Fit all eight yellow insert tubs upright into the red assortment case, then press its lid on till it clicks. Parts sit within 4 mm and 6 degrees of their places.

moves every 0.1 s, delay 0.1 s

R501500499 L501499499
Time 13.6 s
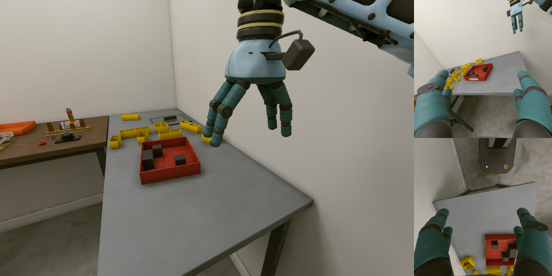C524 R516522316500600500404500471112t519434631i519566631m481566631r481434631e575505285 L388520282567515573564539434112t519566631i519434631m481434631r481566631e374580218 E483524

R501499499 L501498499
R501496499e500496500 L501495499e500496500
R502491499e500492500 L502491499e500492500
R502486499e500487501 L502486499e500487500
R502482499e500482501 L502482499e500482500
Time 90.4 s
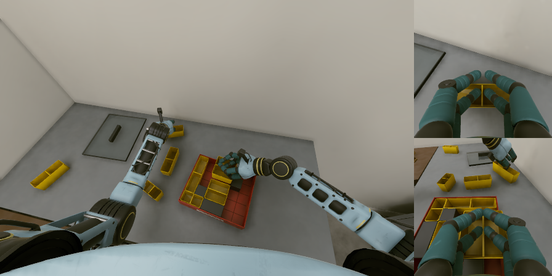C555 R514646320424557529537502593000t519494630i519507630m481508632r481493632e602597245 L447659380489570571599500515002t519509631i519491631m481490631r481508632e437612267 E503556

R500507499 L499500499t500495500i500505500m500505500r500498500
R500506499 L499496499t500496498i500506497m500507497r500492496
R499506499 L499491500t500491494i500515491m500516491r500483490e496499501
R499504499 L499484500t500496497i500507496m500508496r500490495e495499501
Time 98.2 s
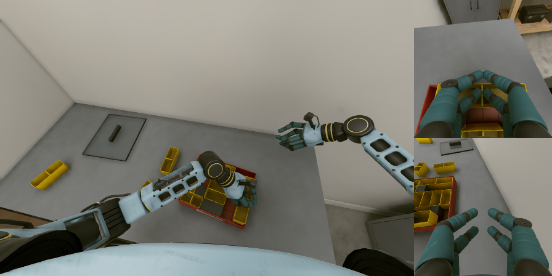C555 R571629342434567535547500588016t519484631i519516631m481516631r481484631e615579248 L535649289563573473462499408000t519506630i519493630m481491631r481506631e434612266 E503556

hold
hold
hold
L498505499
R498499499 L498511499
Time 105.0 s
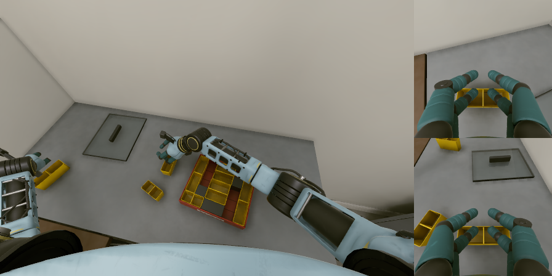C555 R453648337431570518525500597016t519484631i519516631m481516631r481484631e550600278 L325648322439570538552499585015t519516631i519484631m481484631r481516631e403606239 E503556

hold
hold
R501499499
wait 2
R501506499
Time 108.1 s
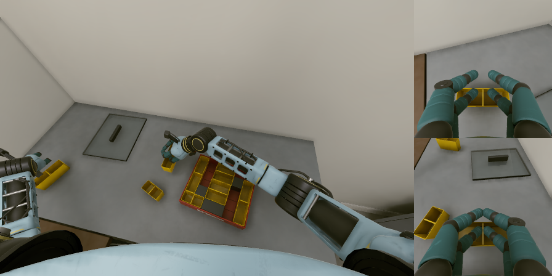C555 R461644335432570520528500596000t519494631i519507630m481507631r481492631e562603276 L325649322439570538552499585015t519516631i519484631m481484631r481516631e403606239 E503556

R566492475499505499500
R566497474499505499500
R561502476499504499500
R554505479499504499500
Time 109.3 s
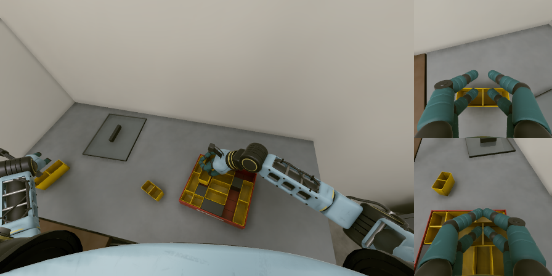C555 R497644322435572526537500593000t519494630i519507631m481507631r481492631e592601259 L325649322439570538552499585015t519516631i519484631m481484631r481516631e403606239 E503556

hold
hold
hold
R500500499499500500500 L501507499
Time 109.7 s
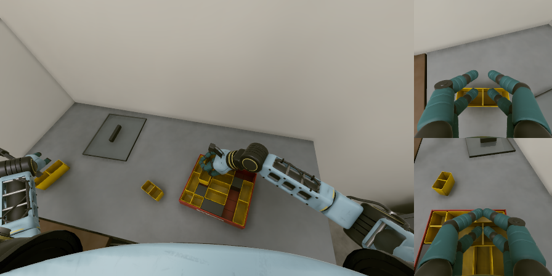C555 R497644322435572526537500593000t519494630i519507631m481507631r481492631e592601259 L325649322439570538552499585015t519516631i519484631m481484631r481516631e403606239 E503556

L502514499500500501500
R500501499 L502521499
R501502499499500499500 L502523499t500495500i500505500m500504500r500495500
R501503499 L502521498
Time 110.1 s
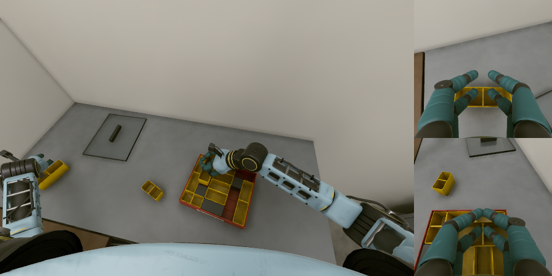C555 R496644322435572525537501593000t519494630i519507631m481507631r481492631e591602260 L325653322439569538552500585015t519516631i519484631m481484631r481516631e404607240 E503556

R501504499 L501518498t500495500i500505500m500504500r500495500
R501505499 L501512498t500495500i500505500m500505500r500494500
R501506499 L501507499t500495500i500505500r500494500
R501506499 L501503499t500495500i500505500m500504500r500494500
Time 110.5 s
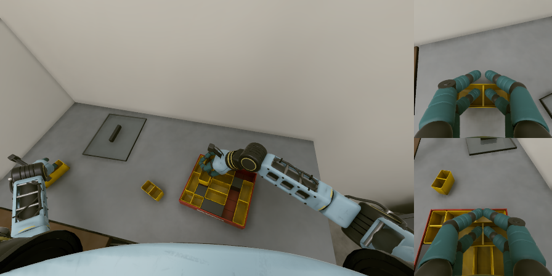C555 R496646322436573525537501593000t519494630i519507631m481507631r481492631e591602260 L325660322439569538552500585001t519509631i519491631m481489631r481509631e405607242 E503556

R501507499 L501500499t500496500i500505500m500505500r500495500
R501507499 L501495499t500499499i500501499m500501499r500498499
R501506499 L501490499t500495497i500508496m500508497r500492496e496498496
R501505499 L501483499t500497498i500505497m500505498r500494497
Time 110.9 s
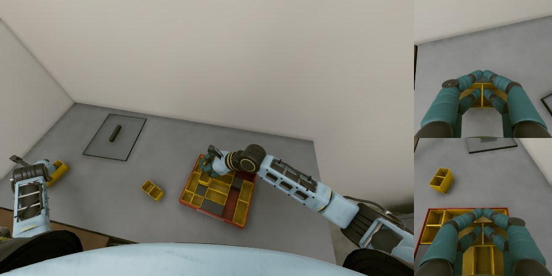C555 R496648322436573525537501593000t519494630i519507631m481507631r481492631e590602259 L325659322439569538552500585000t519507631i519493632m481490631r481507632e405607241 E503556

L501479499
L501482499m500504498r500495498
hold
R501500499
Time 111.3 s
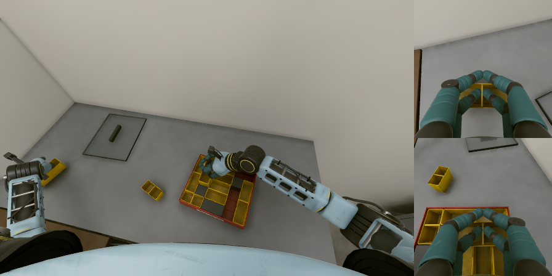C555 R496649322436573525537501593000t519494630i519507631m481507631r481492631e590602259 L325654322439569538552500585000t519506631i519493631m481491631r481506631e404607240 E503556

hold
Lt500498499i500504498
hold
hold
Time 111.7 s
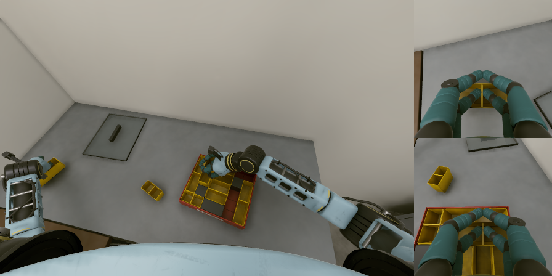C555 R496649322436573525537501593000t519494630i519507631m481507631r481492631e590602259 L325653322439569538552500585000t519506631i519493631m481491631r481506631e404607240 E503556

R501505499 L503488499500502500500
R501512499 L508477498500506500500
R501518498 L521467496500512500500t500498499
R501520498 L536466493500517500500e498493462
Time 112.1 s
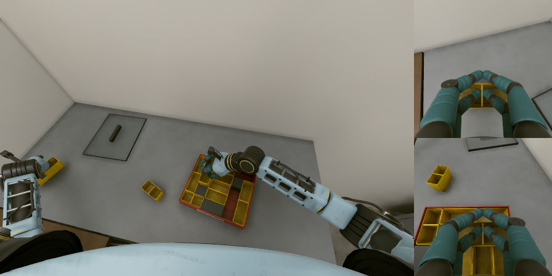C555 R497652322436573525537501593000t519494630i519507631m481507631r481492631e590603259 L326649322440569540555500583000t519506631i519493631m481491631r481506631e403606236 E503556

R501518498 L551472491500521499500e503492454
R501515499 L560481490500523499500e506491453
R501511499t500499500i500500499m500498498r500502498 L564490490500525499500e508489454
R501507499t500494500i500505500m500504499r500496499 L564495490500525500500e507487457
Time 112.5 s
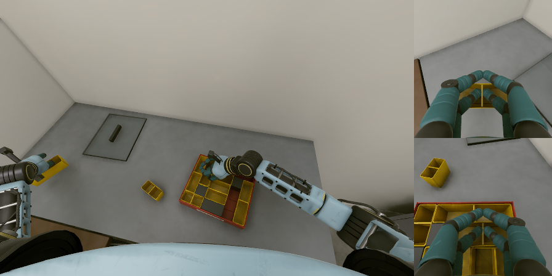C555 R496658322436573525537501593000t519494630i519507631m481508631r481492631e588604258 L342641320450570552572500569000t519506631i519493631m481491631r481506631e405604221 E503556

Rt500491501i500509501m500508500r500493500 L563498490500525499500t500498499i500503498e505484459
R501498499i500508501m500508500r500492500 L561499490500525499500e502481463
R502487499 L560500490500525499500e499478466
R505475500500501500500t500498500r500497500 L559500490500526499500
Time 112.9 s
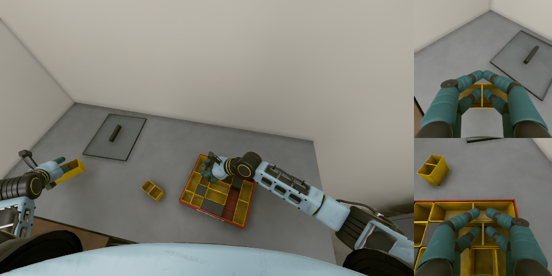C555 R496658322436573525537501593013t519485631i519514631m481514631r481486631e588604258 L362640317466570563588500547000t519506630i519493630m481491631r481506631e406598209 E503556

R519468504500501501500 L558500490499526499500
R535466509500502501500e530480499 L557500490499526499500
R552473514501502502500e537474496 L557500490500525499500
R562482516501502502500 L557500490500525499500e491478485
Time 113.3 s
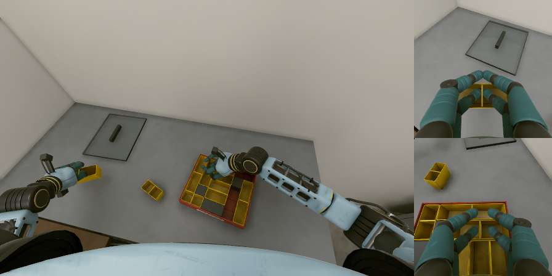C555 R503649324436572526538501592015t519484631i519516631m481516631r481484631e596599258 L381640314486571569598500520000t519506630i519493630m481491631r481506631e404590201 E503556

R567489517501503502500 L556500490500525499500e497485488
R569491518501503502500 L555500490500525499500e503493491
R569490518501503502500 L554500490500526500500e508499493
R568486518501503502500 L553500491500526500500e510503496
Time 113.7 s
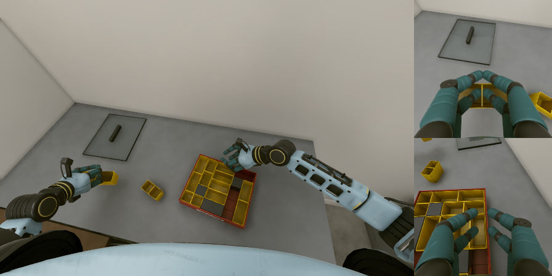C555 R527644330435571529541501591016t519484631i519516631m481516631r481484631e607590254 L401640311508571570599500489000t519506630i519493630m481491631r481506631e404587198 E503556

R567481518502503502500 L553500491499526500500e507504498
R566478518502504502500 L553500491499525499500e499500501
R565475517 L553499491500525499500
R563474517501503502500 L552500490500525499500
